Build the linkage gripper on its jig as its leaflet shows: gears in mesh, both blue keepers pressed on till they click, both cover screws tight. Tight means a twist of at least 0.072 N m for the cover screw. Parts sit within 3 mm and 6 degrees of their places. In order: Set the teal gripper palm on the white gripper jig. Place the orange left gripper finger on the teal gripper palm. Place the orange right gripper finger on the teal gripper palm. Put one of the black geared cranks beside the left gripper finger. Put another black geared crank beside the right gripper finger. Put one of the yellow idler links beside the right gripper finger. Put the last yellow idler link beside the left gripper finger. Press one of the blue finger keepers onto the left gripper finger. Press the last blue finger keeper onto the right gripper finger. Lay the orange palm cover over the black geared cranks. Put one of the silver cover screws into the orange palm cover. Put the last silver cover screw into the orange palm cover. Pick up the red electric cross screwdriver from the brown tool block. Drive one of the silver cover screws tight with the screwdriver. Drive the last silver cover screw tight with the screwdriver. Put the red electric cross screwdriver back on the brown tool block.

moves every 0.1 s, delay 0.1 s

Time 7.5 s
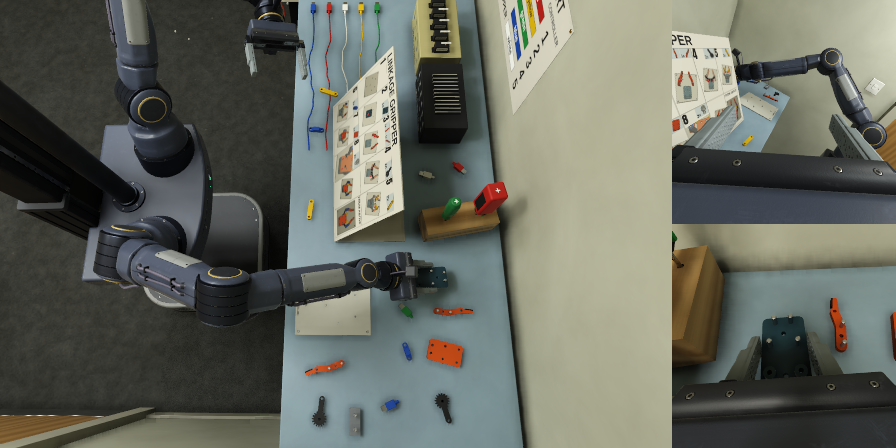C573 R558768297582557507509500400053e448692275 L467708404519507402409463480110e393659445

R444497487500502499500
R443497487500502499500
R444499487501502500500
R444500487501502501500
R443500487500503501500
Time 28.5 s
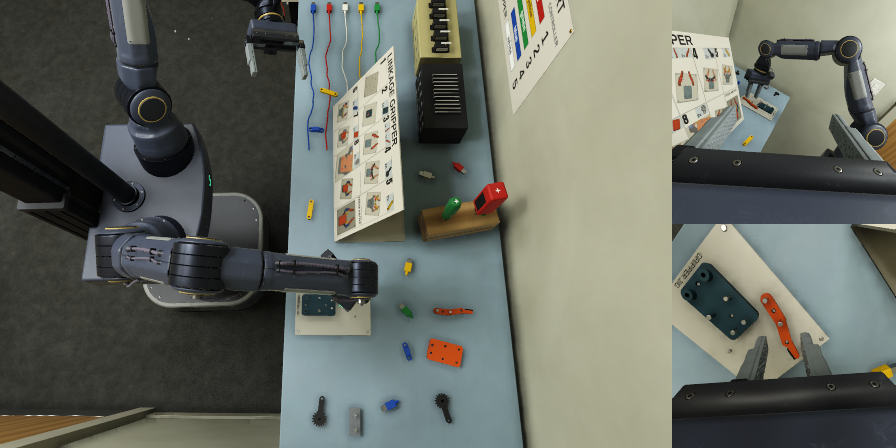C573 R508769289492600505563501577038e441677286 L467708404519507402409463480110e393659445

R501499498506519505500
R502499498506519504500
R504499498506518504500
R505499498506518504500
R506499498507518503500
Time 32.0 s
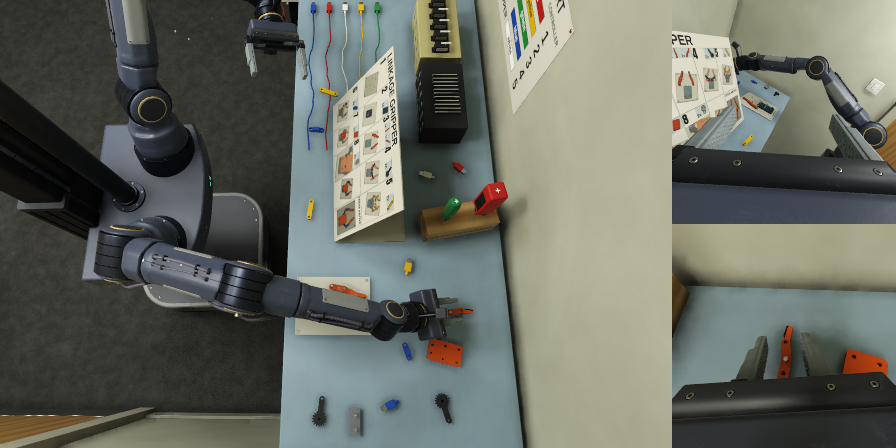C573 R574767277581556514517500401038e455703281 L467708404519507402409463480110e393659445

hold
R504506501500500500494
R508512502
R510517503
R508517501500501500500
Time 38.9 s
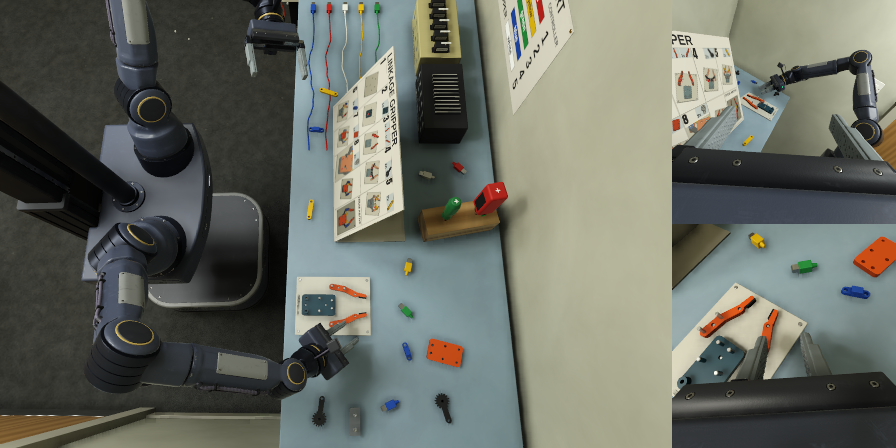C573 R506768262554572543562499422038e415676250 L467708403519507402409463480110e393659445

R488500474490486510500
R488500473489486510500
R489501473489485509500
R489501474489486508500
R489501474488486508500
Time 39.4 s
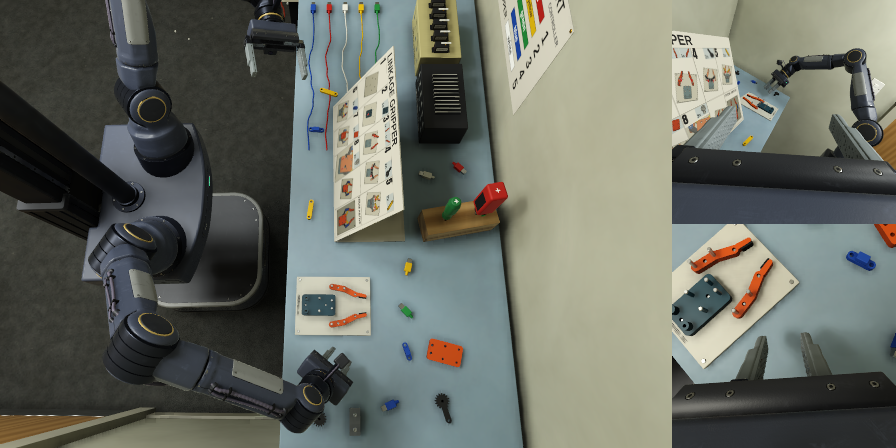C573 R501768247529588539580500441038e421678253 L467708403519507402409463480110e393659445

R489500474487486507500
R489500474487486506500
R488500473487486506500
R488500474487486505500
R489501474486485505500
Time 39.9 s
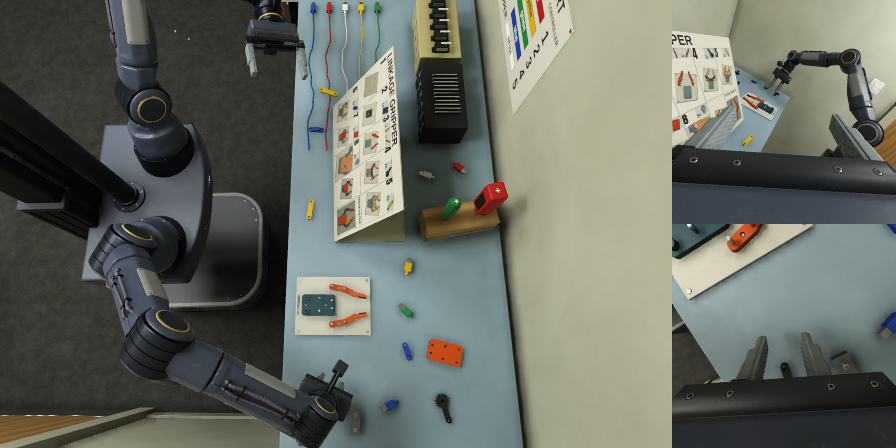C573 R495769233509597523593500463038e426681254 L467708403519507402409463480110e393659445

R489500474486486504500
R490500477488488503500
R492499483491491501500
R495500490494494501500
hold
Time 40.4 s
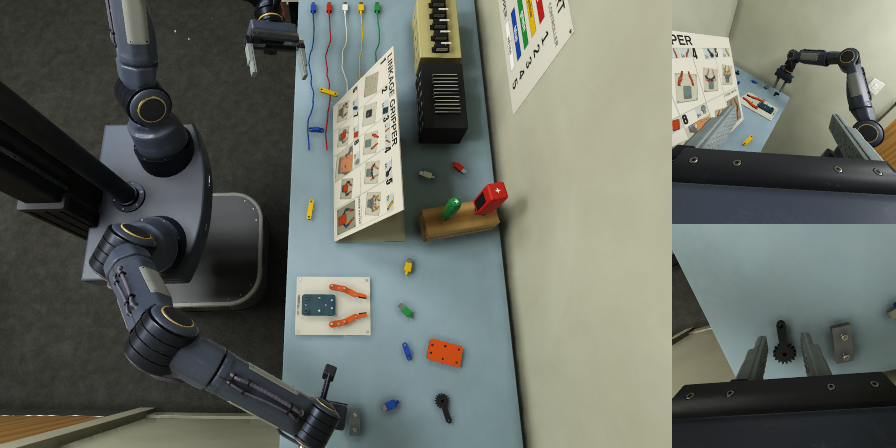C573 R490769221500600503599500485038e427680256 L467708403519507402409463480110e393659445

hold
hold
R499510500500501499492
R498521501
R498524501500500500500
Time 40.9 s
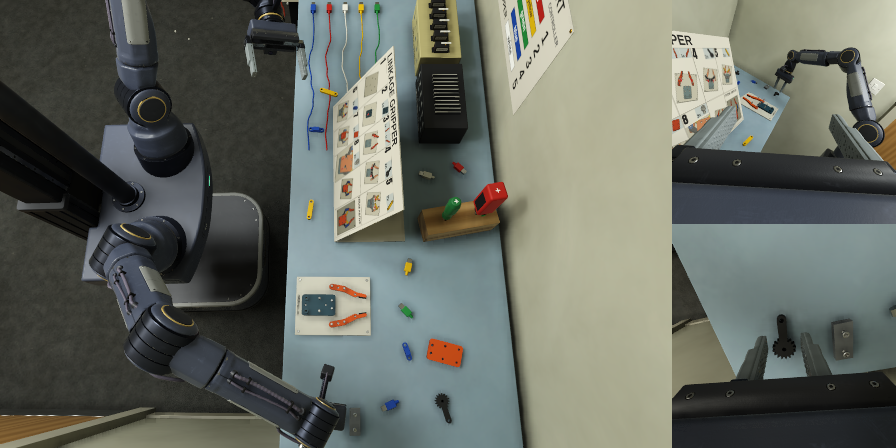C573 R490771220500600500599500487038e427680256 L467708403519507402409463480110e393659445

R499518500
R499509500
hold
hold
hold
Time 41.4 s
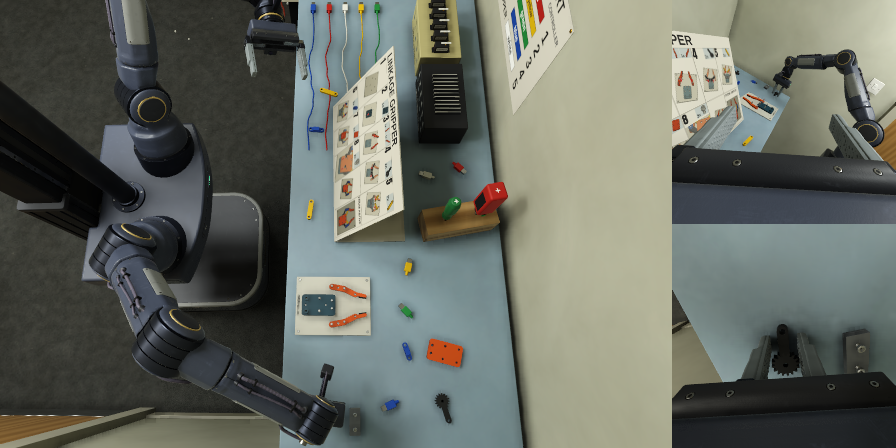C573 R490779220500600500599500487030e429683255 L467708403519507402409463480110e393659445

hold
hold
R499499500500500500470
hold
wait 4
R499493501
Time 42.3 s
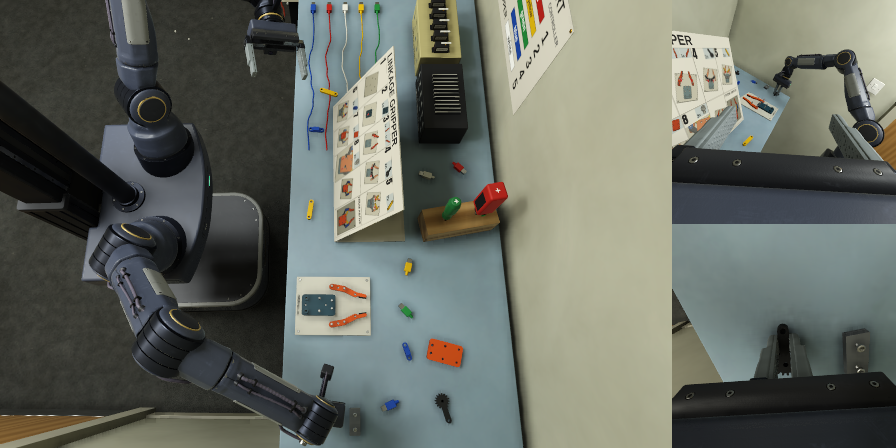C573 R490779220500600500599500487012e429683255 L467708403519507402409463480110e393659445

R499481502
R500475513500504500500
R501478532500509500500e493482513
R502485548500512500500
R502490554500514500500
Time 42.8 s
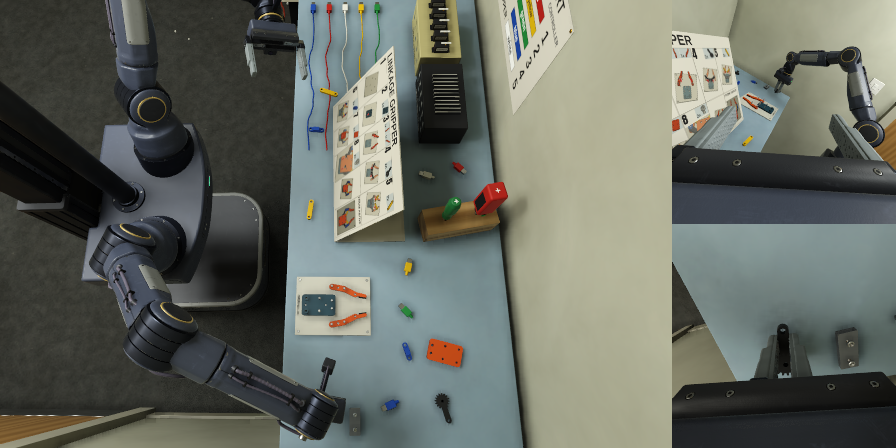C573 R490771226500600500598500481012e426678258 L467708403519507402409463480110e393659445

R502493555500515500500
R501494555501515500500
R501495556501515500500
R502495556500515500500
R502495557500515500500
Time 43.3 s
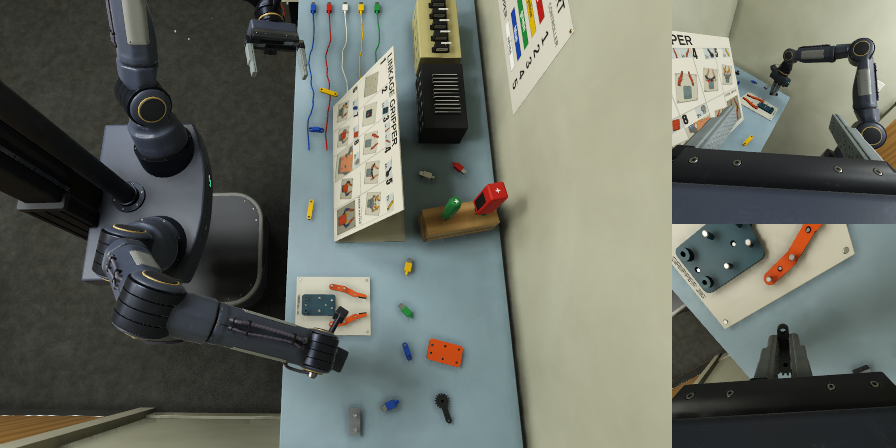C573 R491767254500600500590500456012e425669270 L467708403519507402409463480110e393659445

R502494557501515500500
R502495555501515500500
R502497554500515500500
R501504543500512500500e507499516
R500513524
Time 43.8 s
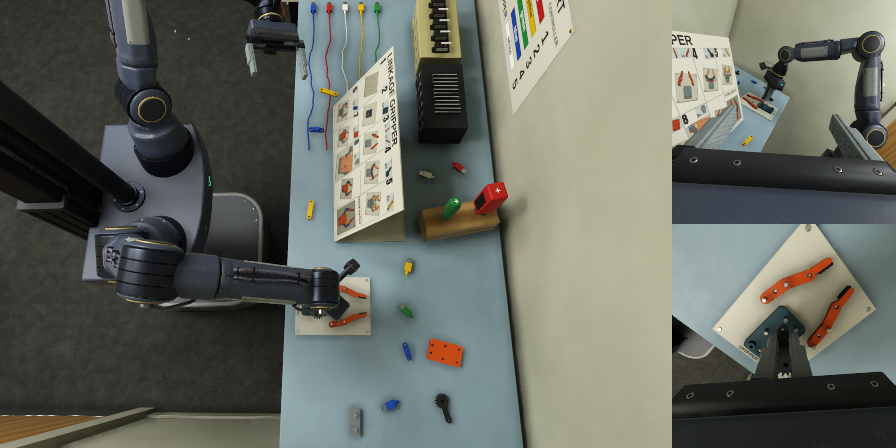C573 R493765283500600500575500434012e426664282 L467708404519507402409463480110e393659445

R500515508501502500500
hold
hold
R499499500
hold
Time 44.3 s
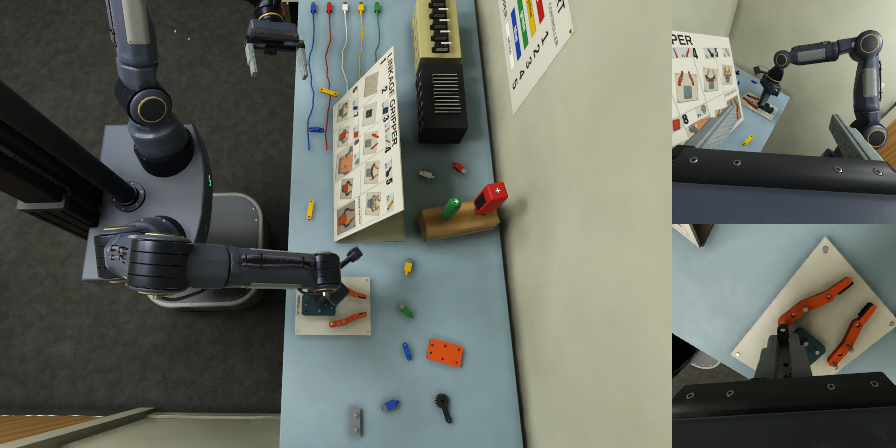C573 R493770290500600500571500430012e429665284 L467708404519507402409463480110e393659445

hold
R500501499
R500502499
R499503499
R499503500
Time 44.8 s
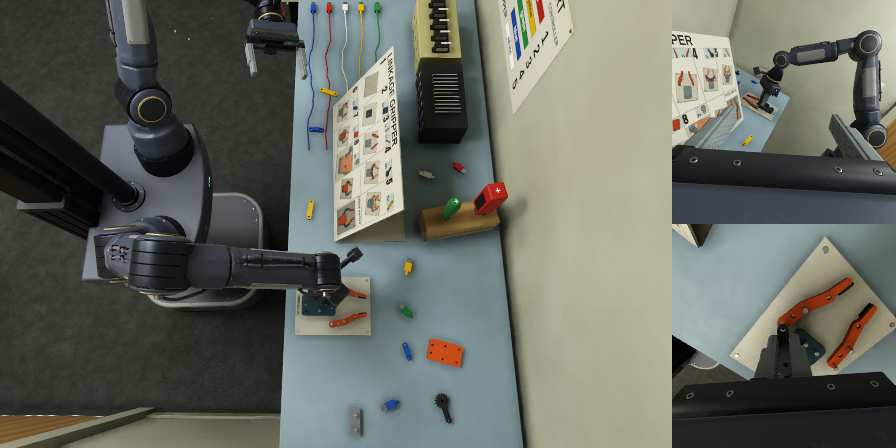C573 R493771290500600500571500430012e429666284 L467708404519507402409463480110e393659445

R499503500
R499503500
R499505499
R499506499
R499506500
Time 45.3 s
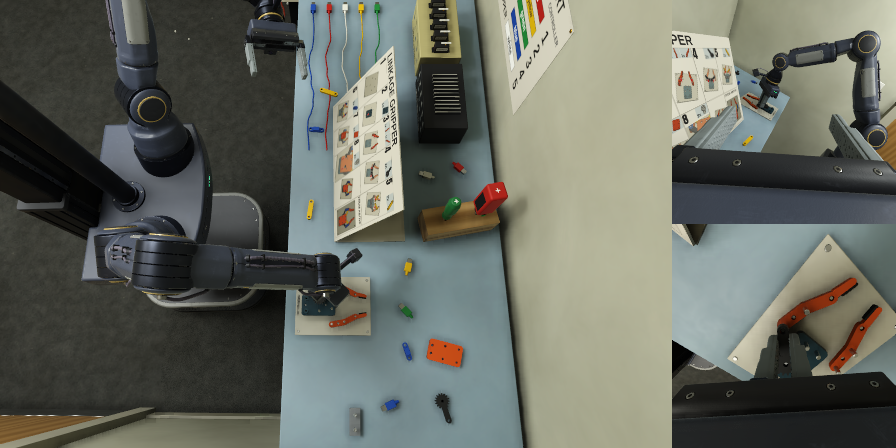C573 R493773290500600500571500430012e430666284 L467708404519507402409463480110e393659445

R499505500
hold
hold
hold
R499499500500500499514
R499499500500500499511
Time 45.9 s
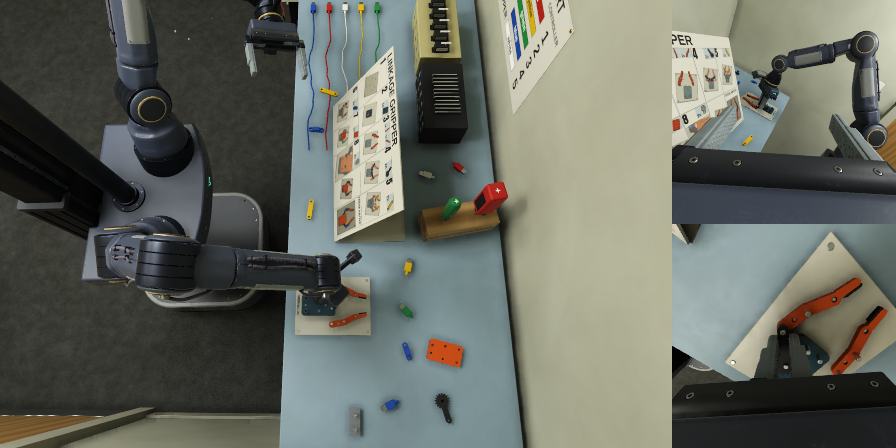C573 R493775290500600500571500430012e431667285 L467708404519507402409463480110e393659445

hold
hold
hold
hold
R499493500
R499481500
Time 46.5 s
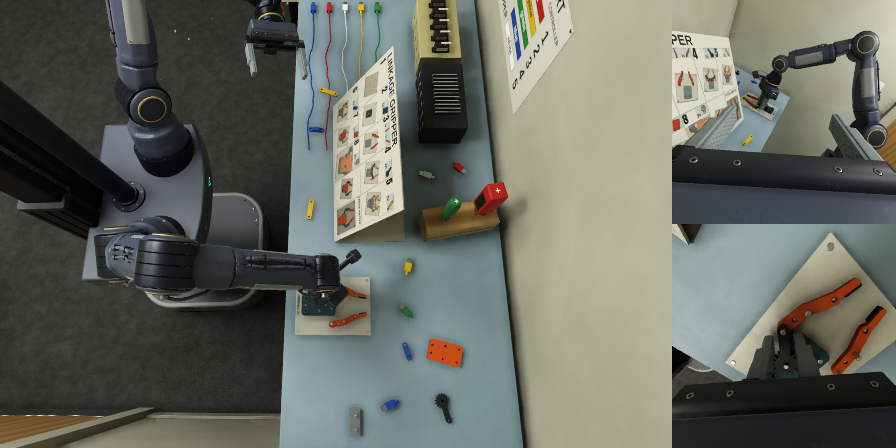C573 R493775290501600500571500430023e431667285 L467708404519507402409463480110e393659445

R500473499
R499473500
R499480500
hold
hold
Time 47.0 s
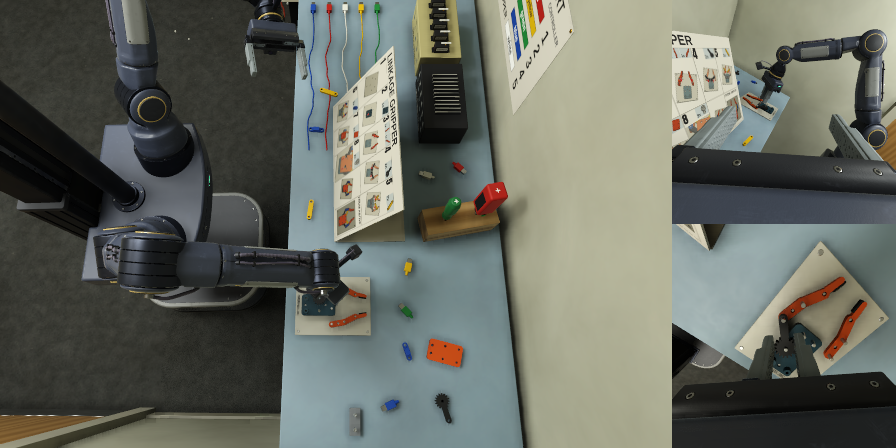C573 R493764290501600500571499430023e426663284 L467708404519507402409463480110e393659445

hold
hold
R499499499
R499495500e501498499 L499496500e500497500
R499489500e501492499 L499489500e500491500
R499482500e501484500 L499482499e500483500
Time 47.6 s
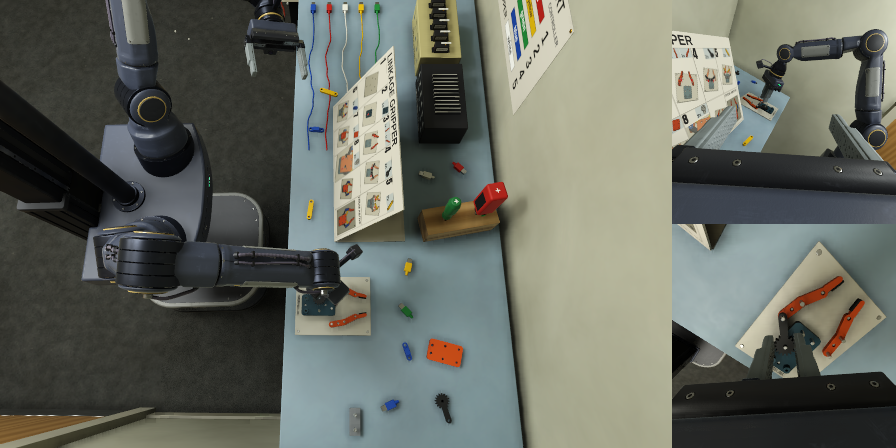C573 R493763290501600500571500430023e426663284 L467707404519507402409463480110e393658445

R499477499500500500500e501479500 L499476499e500479500
R499472500e499477500 L499472500e498477499
R499474500e500479500 L499474500e499478499
R500477500e501479500 L498477500e500479500
R500479499e502479500 L499478499e501479500
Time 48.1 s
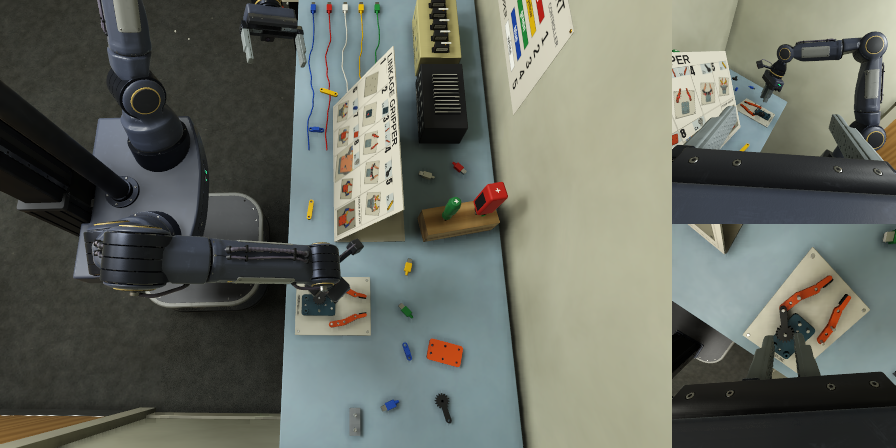C573 R493751290501600500571500430023e425652284 L467695404519507402409463480110e392648445

R499478499e501479500 L499478500e501479500
R498478500e501480500 L499479499e501480500
R499479500e501480500 L499480500e501480501
R499479500e502479500 L499479500e501479501
R499478499e502479500 L499478500e501478501
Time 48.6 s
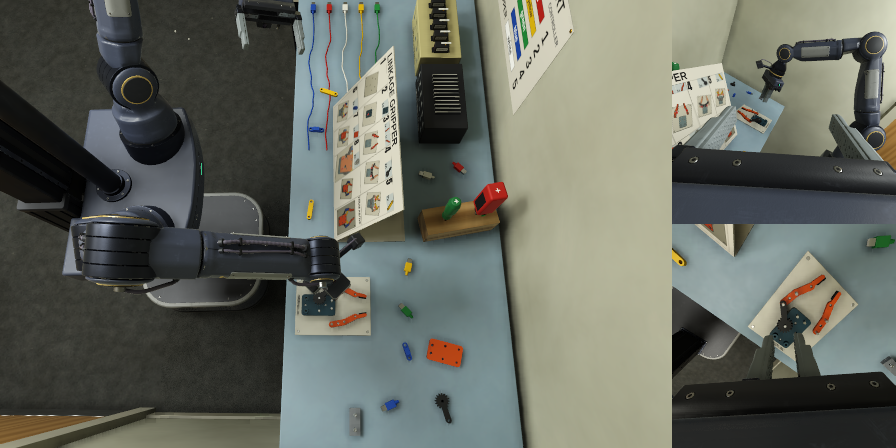C573 R493740290500600500571500430023e425641284 L467684404519507402409463480110e392637445

R499478500e501478501 L498477499e501478500
R499480500e502480501 L498479499e501479501
R499484500e504481500 L499484500e504481502
R499490499e504488500 L499491500e504487502
hold
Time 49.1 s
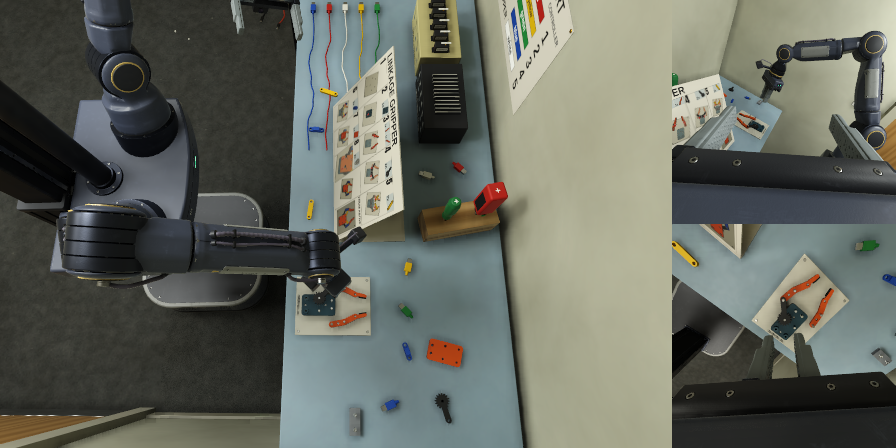C573 R493730290500600500571500430023e426630284 L467674404519507402409463480110e392626445

hold
hold
hold
R499499500
B502497500
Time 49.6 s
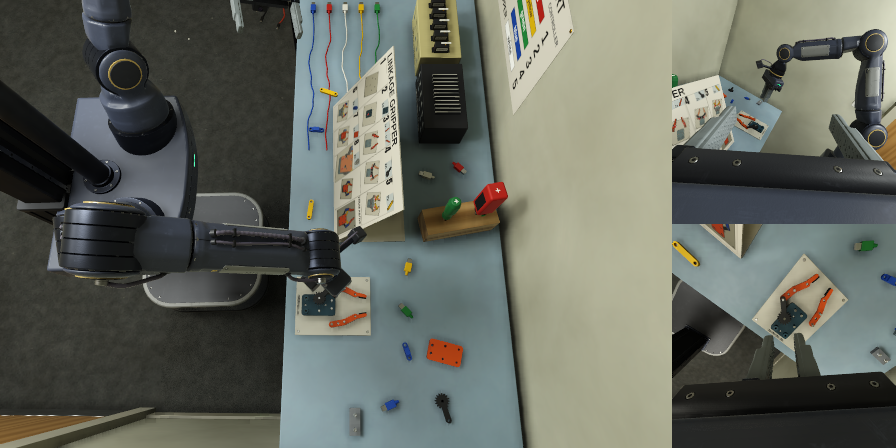C573 R493729290500600500571500430023e426629284 L467674404519507402409463480110e393624445

B509488500
B517475500
B525464500
B531456500
B535451501
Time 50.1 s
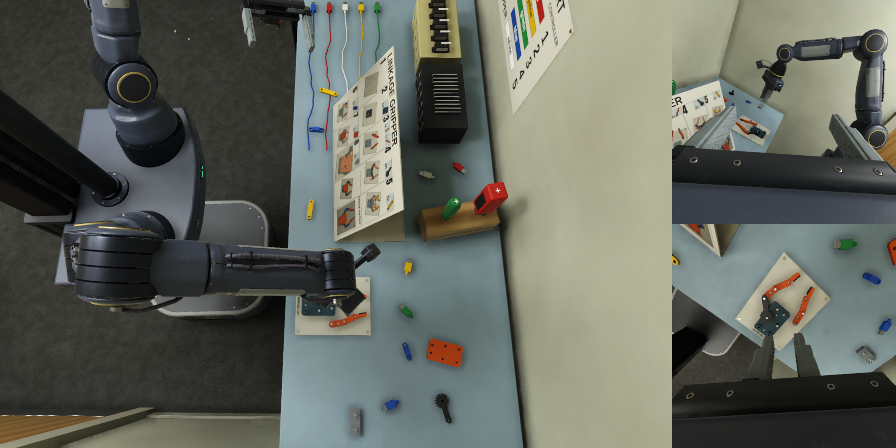C573 R501729279501600500571500430023e433629275 L475673393519507402409463480110e399624436

B536450501
B534452500
B529458500
B524466500
B516478500
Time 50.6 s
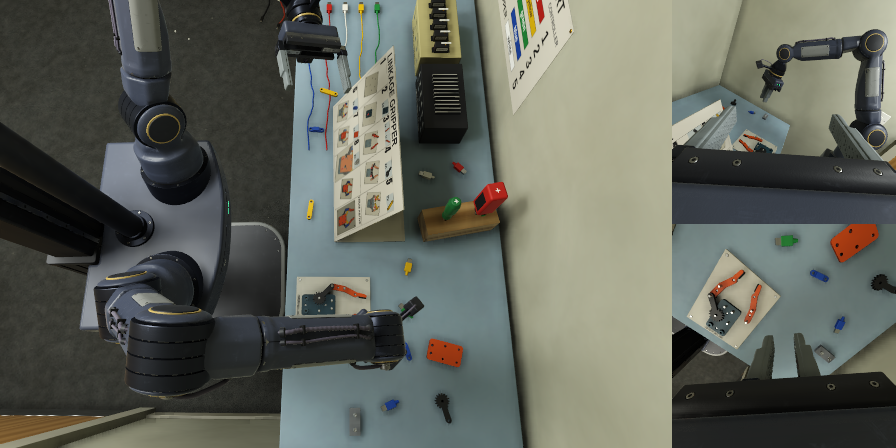C573 R519730255500600500571500430023e450629252 L492673369519507402409463479110e417624412

B507491500
hold
hold
hold
hold
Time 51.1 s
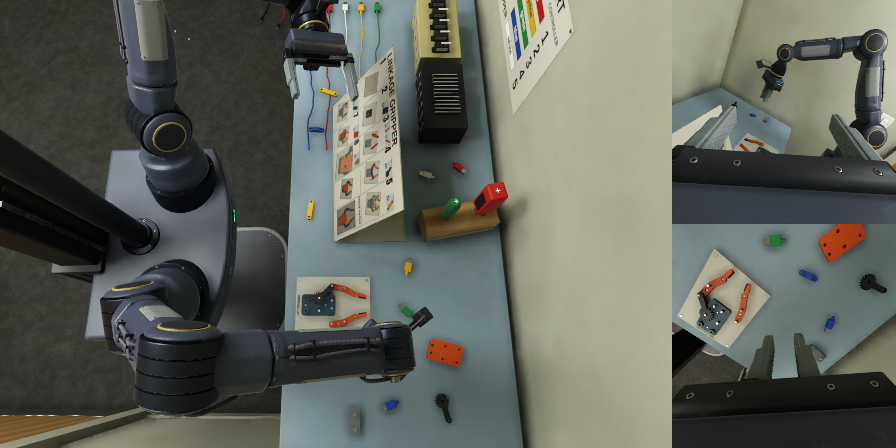C573 R522729252501600500571500430023e454629246 L495673366519507402409463479110e421624407

hold
hold
hold
R498501499501496499516 L497512497502502499460
R498502498501491499500 L495527495505505498460
R497504496502486498500 L492542492508507497460
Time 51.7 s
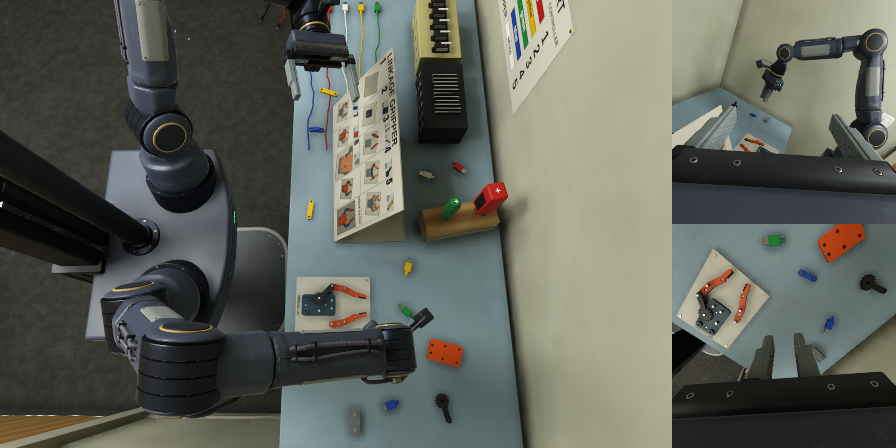C573 R522730252501600501574500432023e455629245 L495677365518509402409464480110e424626408

R497505496503482498500 L491551490510509495500
R497505495504481498500 L489555489512509495460
R497505495503481498500 L490556489512509495460
R496505495503480498500 L490557490512509495465
R496505496504480498500 L490557490511509494500
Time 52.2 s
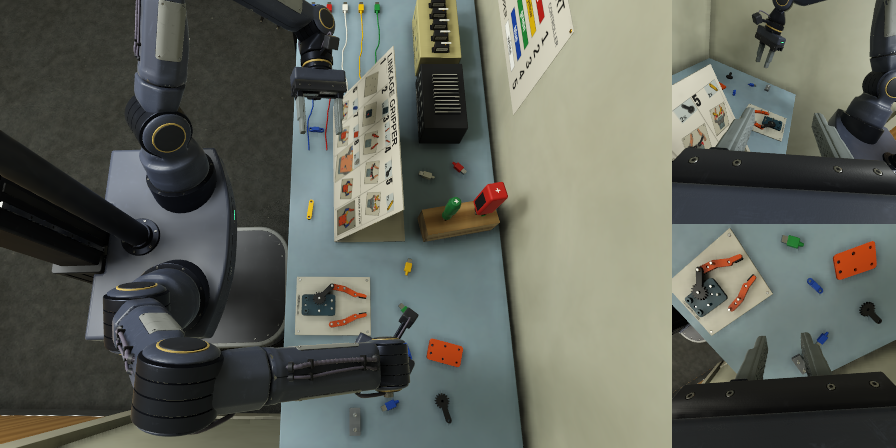C573 R521732250503600506590500456039e454630241 L491701360505524403404474488060e433631412

R497506495504481499500 L489557490511509494500
R497506495504481499500 L489556490511508494500
R497505496504481499500 L490556490512507494500
R496505496504481499500 L490556489512507493500
R496505496504480500500 L490557489511508493500
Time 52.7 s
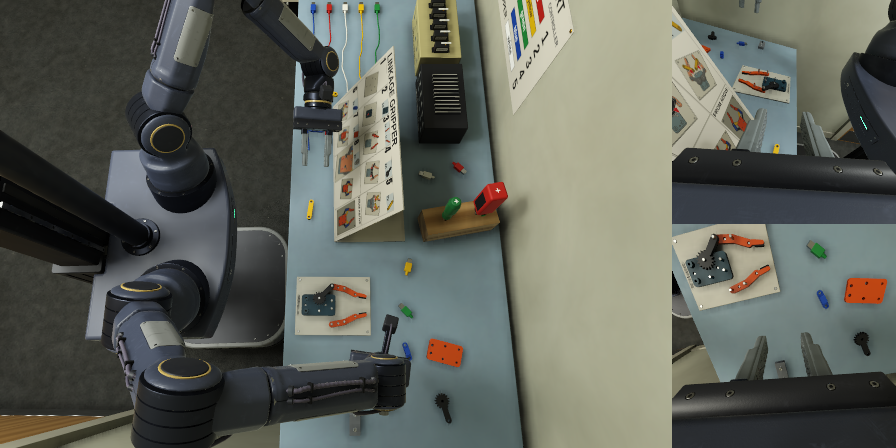C573 R520736247502599514599500490039e454633235 L486731355494542409401485499039e446641415

R496506495504480501500 L490556490511507493500
R497506495504481501500 L491554491510506493500
R497505496504481500500 L491550492510506493500
R498505496504481501500 L492540493508505494500
R499506496504481502500 L495526495505503496500
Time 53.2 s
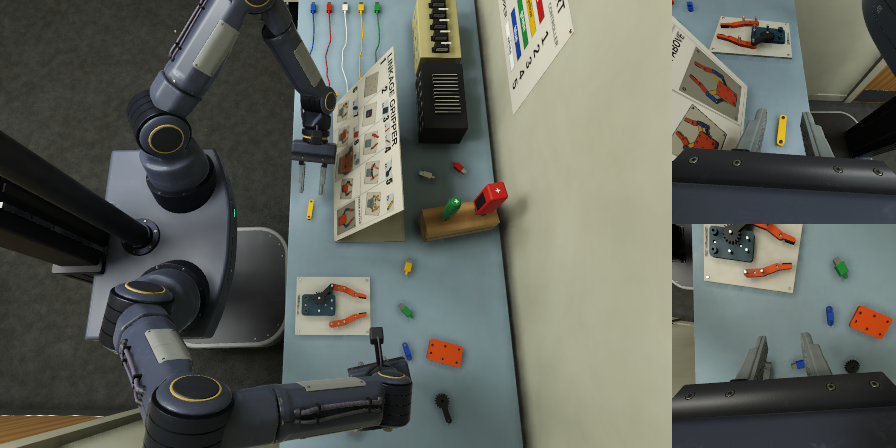C573 R518739245495598521597500525039e456637230 L482760350490559420401497510039e460655415

R501506495503481501500 L497513498503501498500
R501505495503481501500e510516491
R502505495503481502500
R503506494503481503500
R504506495503481503500
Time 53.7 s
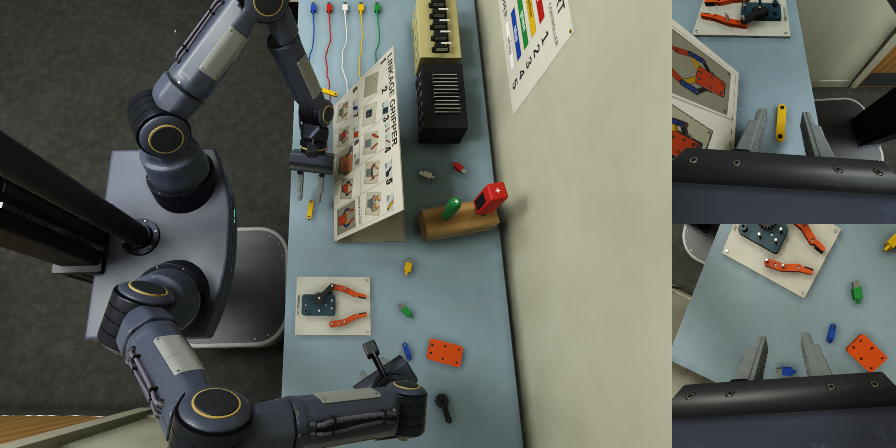C573 R519742243484596523582500557039e461645225 L480767349490563423401500513039e463659415

R505505495503481503500
R505505495503480503500
R506506495502480503500
R506506495502481503500 L499500500
R506505495502481503500
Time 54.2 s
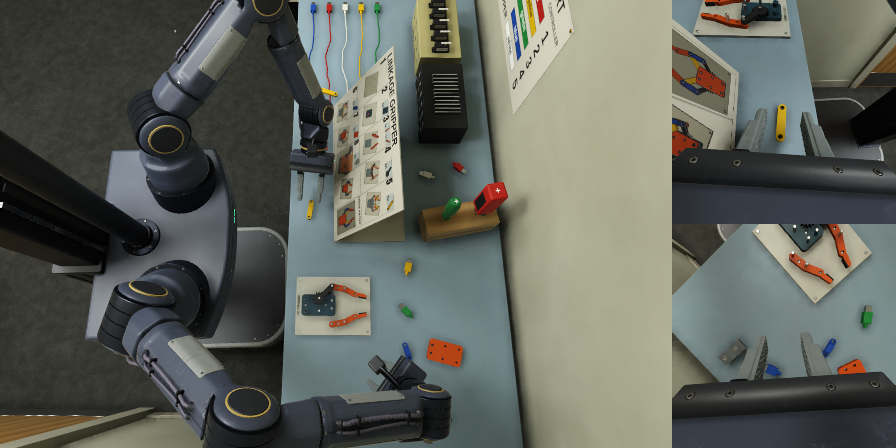C573 R522745240471593521558500582039e469654226 L481767349490563423401500513039e462658415

R505505495502480503500
R505506495501480503500
R506506495501481504500
R506505495500481504500
R506505495500481504500
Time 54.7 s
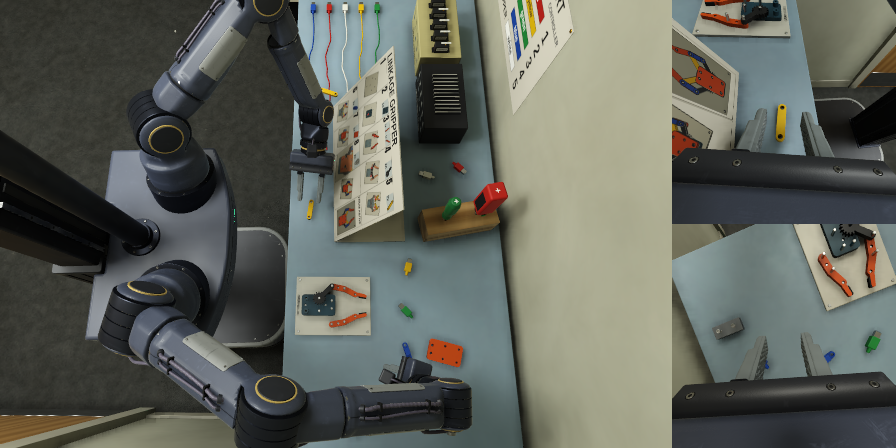C573 R526748237459591511526500596039e477664229 L480767349490563423401500513039e463659415

R505505495500481504500
R505506494500481504500
R506506495500480504500
R506506495499481503500
R506505495499480503500
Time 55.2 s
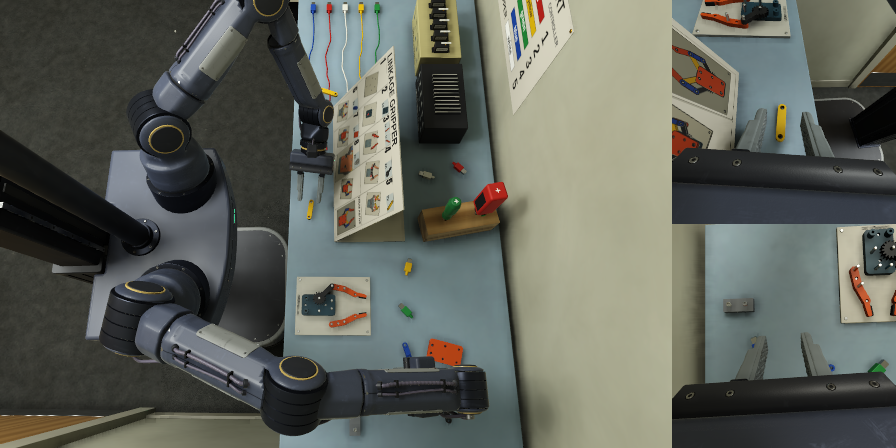C573 R529751234451587496492500600039e484673236 L480767349490563423401500513039e463658415

R506505494499480504500
R506505494498481504500
R507506494498481503500
R508505494498481503500
R509506495498481503500
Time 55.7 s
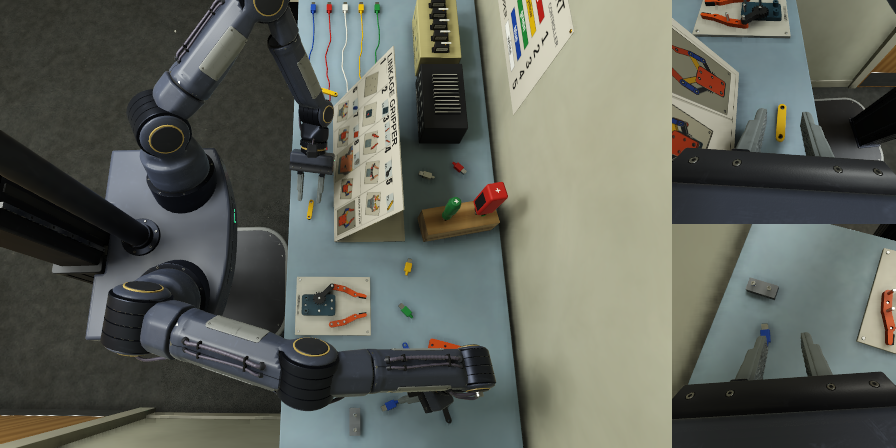C573 R533754231450584477458500591039e488680243 L481767349490563423401500513039e463658415

R510505494497480503500
R511506494497480503500
R512505493497481503500
R513506494497480502500
R514505494497480502500
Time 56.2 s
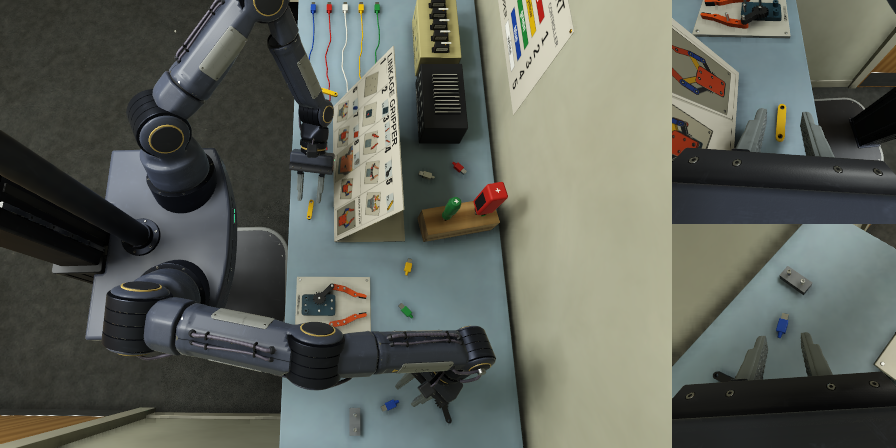C573 R539758228457579457429499571039e490685250 L480767349490563423401500513039e463658415

R515505494497481502500
R516505493496481502500
R515505493496481501500
R514506493496480501500
R514505493496480501500e500498500
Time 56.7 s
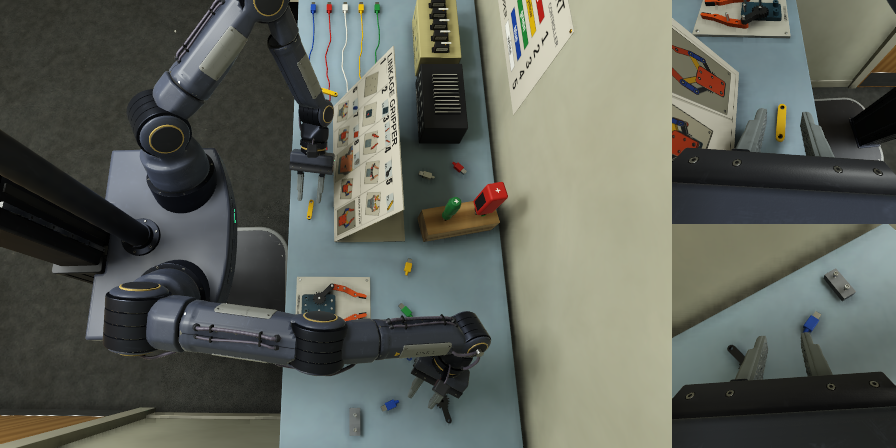C573 R548761225474574438408500539039e491686255 L481767349490563423401500513039e463658415

R515505494496481501500
R515505493496481500500
R515505493496481500500
R515505494496480500500
R515505494496480500500
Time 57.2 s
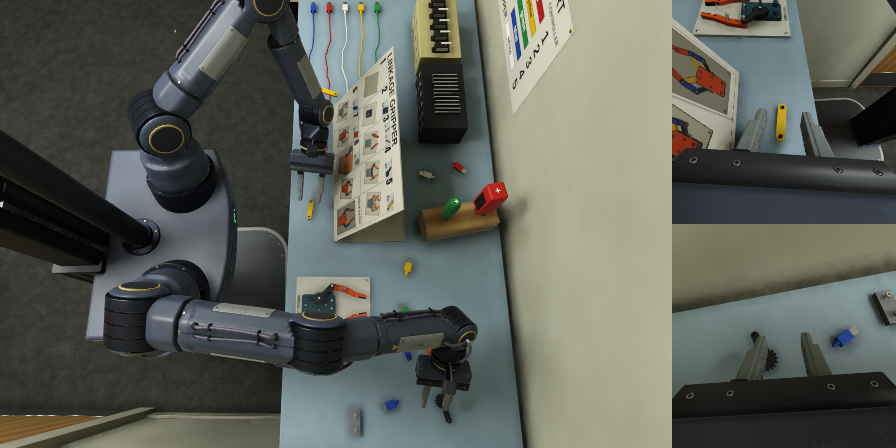C573 R556764221494570429400500508039e491685255 L480767349490563423401500513039e463658415

R515505493496481499500
R514505494497482499500
R511504495498485499500
R507502497498490499500
R502500498499495499500
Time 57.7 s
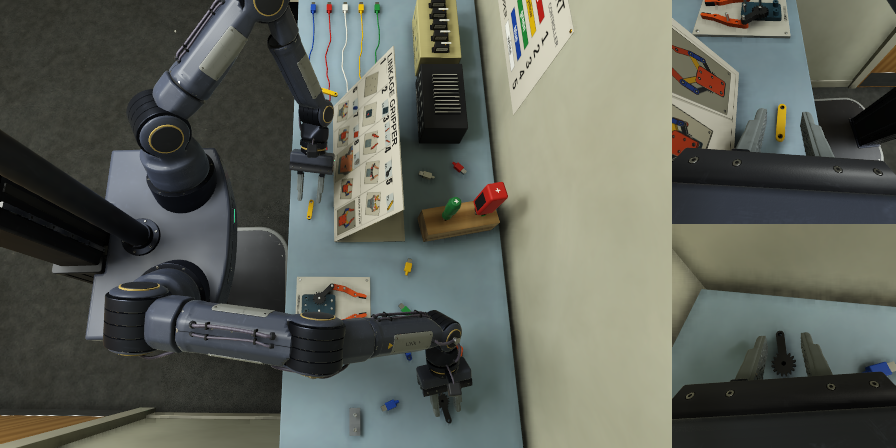C573 R564767219518565426403500476039e490681254 L480767349490563423401500513039e463659415

R500500500
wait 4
L499499499
hold
hold
L499499500
hold
R499500499500500500492
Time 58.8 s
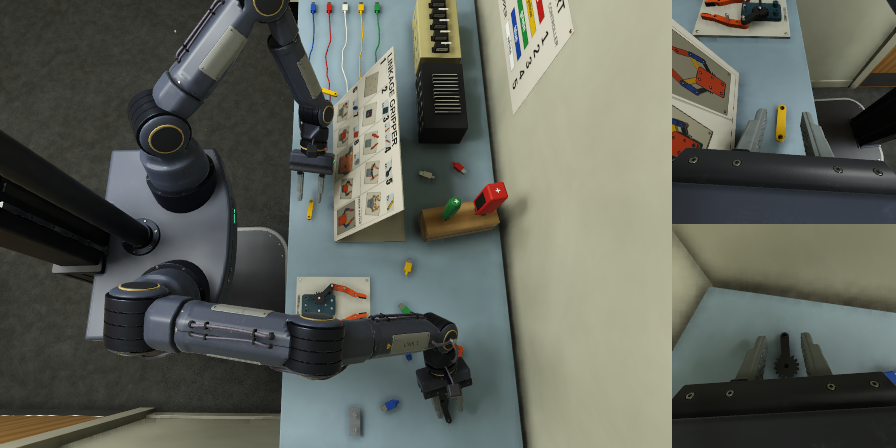C573 R564767218522564427404500472039e490681254 L480767349490563423401500513039e463658415

R501505495
R502511491
R502516490
R502517491
R501515495
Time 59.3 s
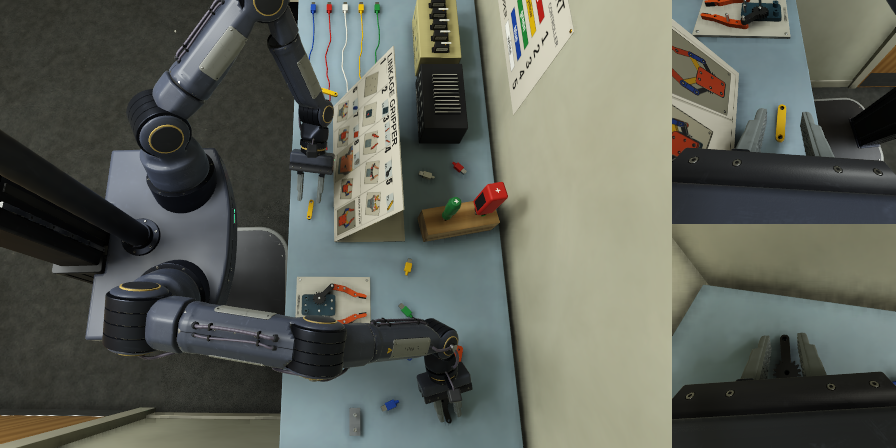C573 R565773215522565427404500472031e491685253 L480767349490563423401500513039e462658415

R499511498
R499505499
hold
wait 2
R499499500500500500469
hold
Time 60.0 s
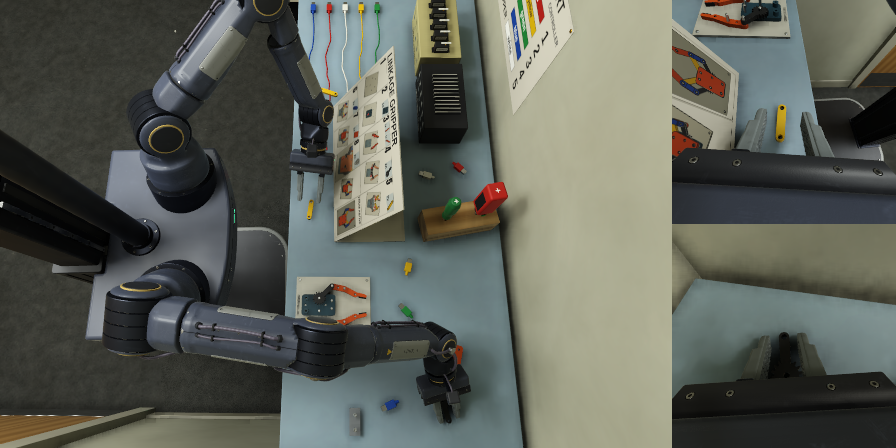C573 R566777214522564427404500472031e491690253 L480767349490563423401500513039e462658415

hold
hold
hold
hold
R498492501
